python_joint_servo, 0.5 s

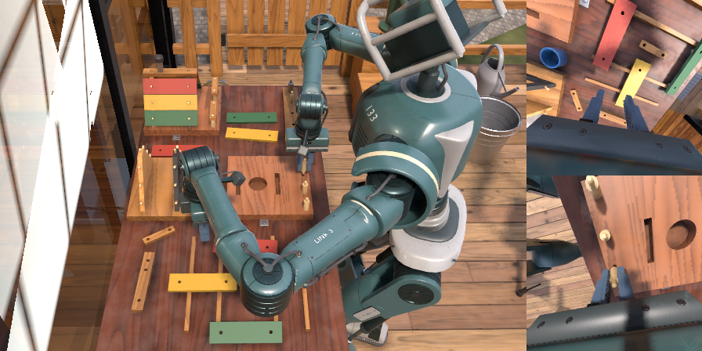R joints 82 28 -98 131 -104 86 -7, 279 -64 64, 0 0 -100, 94 35 0, 14. L joints 89 64 -87 112 -90 92 -103, 421 289 147, 0 0 -100, -48 88 0, 36. Torso joints 389. Base. Camera 70 951 1098, 21 -66 -72, -95 -33 2
right.servo_j([1.426, 0.495, -1.715, 2.279, -1.808, 1.493, -0.126])
right.gripper.move(0.014)
left.servo_j([1.556, 1.112, -1.517, 1.952, -1.566, 1.610, -1.800])
left.gripper.move(0.036)
torso.move(0.389)
base.move(0.000, 0.000, 0.000)

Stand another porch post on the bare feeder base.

right.servo_j([1.415, 0.496, -1.726, 2.272, -1.826, 1.486, -0.131])
right.gripper.move(0.009)
